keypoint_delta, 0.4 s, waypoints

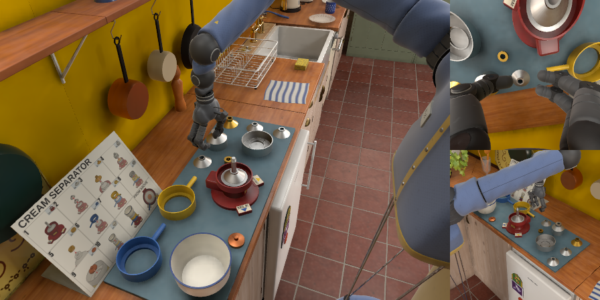R -91 746 942, 1 100 0, -62 1 -79, 41, tips 0 -33 159, 15 31 160, -15 31 160. Base. Camera 1819, -3 64 77, 100 5 0

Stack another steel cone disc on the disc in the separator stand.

R464562551501501506496501499t500500500i500500500m500501500 B500500500
